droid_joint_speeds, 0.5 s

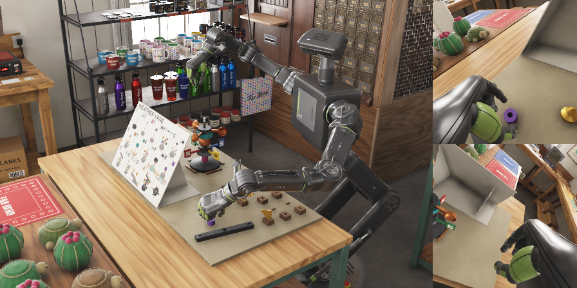R joints 125 65 -93 99 94 -83 25, 482 -323 310, -1 0 -100, 99 17 -1, 8, tips 15 30 124, 15 63 126, 7 43 75, -10 40 66, -21 39 59. L joints 63 47 -48 58 90 -65 -8, 622 340 53, -9 -36 -93, -97 23 0, 27, tips 15 -18 124, 15 -76 126, 6 -44 75, -10 -41 66, -21 -39 60. Torso joints 351. Base. Camera 1053 1734 1008, -28 -86 -42, -95 31 0

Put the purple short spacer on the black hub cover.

[0.00, 0.00, 0.00, 0.00, 0.00, 0.00, 0.00, 0.91, 0.000, 0.000, 0.000, 0.000, 0.000, 0.000, 0.000, 0.000, 0.000, 0.000, 0.000, 0.000, 0.000, 0.000, 0.000, -0.04, -0.01, -0.07, -0.03, 0.05, 0.10, -0.05, 0.85, 0.000, -0.017, 0.000, 0.000, 0.021, 0.000, 0.000, 0.000, 0.000, 0.000, 0.000, 0.000, 0.000, 0.000, 0.000, 0.000, 0.000, 0.000, 0.000]
